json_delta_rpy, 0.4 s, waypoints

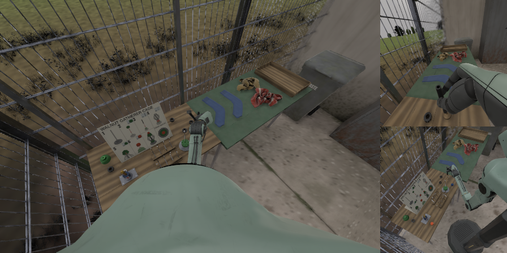R 684 -132 220, 63 26 -73, 39 -92 0, 1, tips 19 42 148, 21 70 150, 8 53 82, -13 49 73. Base. Camera 101 -7 979, 55 -6 -83, -10 -99 0

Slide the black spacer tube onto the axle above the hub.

{"arm": {"position": {"x": -48.7, "y": 50.0, "z": 68.0}, "rotation": {"roll": 0.4, "pitch": 0.2, "yaw": -11.0}, "grip": 0.00, "thumb": {"thumb_x": 2.0, "thumb_y": 13.0, "thumb_z": -4.0}, "index": {"index_x": 1.9, "index_y": -11.7, "index_z": -3.9}, "middle": {"middle_x": 0.0, "middle_y": 0.0, "middle_z": -4.6}, "ring": {"ring_x": 0.0, "ring_y": 1.2, "ring_z": -3.5}}}
